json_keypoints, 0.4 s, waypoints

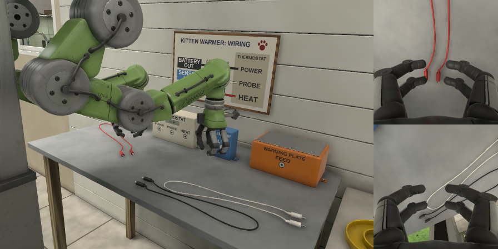R 424 -270 112, 0 0 -100, -53 -85 0, 34, tips 18 -26 131, 18 25 130, -18 25 130, -18 -25 130. L 440 138 64, -5 18 -98, 89 -43 -13, 34, tips 18 25 131, 18 -25 130, -18 -25 130, -18 25 130. Base. Camera -308 -681 466, 78 55 -30, 58 -81 5
{"right": {"points": [424.2, -269.7, 231.5, 438.6, -246.5, 111.5, 409.9, -292.7, 111.5], "thumb": [18.4, -25.5, 131.0], "index": [18.4, 24.8, 130.3], "middle": [-18.4, 24.8, 130.3], "ring": [-18.4, -24.7, 130.3]}, "left": {"points": [445.5, 115.7, 181.6, 464.0, 126.2, 60.4, 415.5, 149.5, 67.2], "thumb": [18.4, 25.2, 130.6], "index": [18.4, -25.0, 130.3], "middle": [-18.4, -24.8, 130.1], "ring": [-18.4, 24.5, 130.5]}, "base": [0.0, 0.0, 0.000]}

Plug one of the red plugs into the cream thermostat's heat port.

{"right": {"points": [424.0, -269.7, 231.6, 438.5, -246.6, 111.6, 409.8, -292.6, 111.6], "thumb": [18.4, -25.4, 131.0], "index": [18.4, 25.1, 130.1], "middle": [-18.4, 25.2, 130.1], "ring": [-18.4, -25.1, 130.1]}, "left": {"points": [445.3, 115.2, 178.2, 464.1, 126.2, 57.2, 415.9, 149.6, 63.9], "thumb": [18.4, 25.2, 130.4], "index": [18.4, -25.1, 130.8], "middle": [-18.4, -24.7, 130.3], "ring": [-18.4, 24.5, 130.4]}, "base": [0.1, 0.1, 0.000]}
